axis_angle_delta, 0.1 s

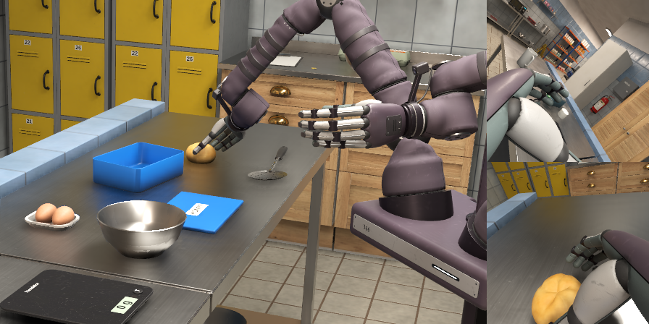R 306 -752 44, 48 -50 -72, -72 -69 0, 103, tips 15 -17 140, 21 101 141, 4 101 140, -13 102 136, -27 100 123. L 488 60 333, 65 -75 -11, -76 -64 -9, 114, tips 15 24 137, 21 -109 141, 4 -109 141, -13 -110 136, -28 -111 118. Camera 1284 1218 649, -47 -84 -28, -88 48 5

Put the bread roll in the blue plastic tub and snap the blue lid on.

right position: 0.3 -0.3 -2.0; rotation: -0.55 -0.46 -0.69 0.1; thumb: 0.0 0.0 0.0; index: 0.0 0.0 0.0; middle: 0.0 0.0 0.0; ring: 0.0 0.0 0.0; little: -0.1 0.4 -0.3
left position: 0.0 0.0 0.0; rotation: -0.75 -0.66 -0.02 0.1
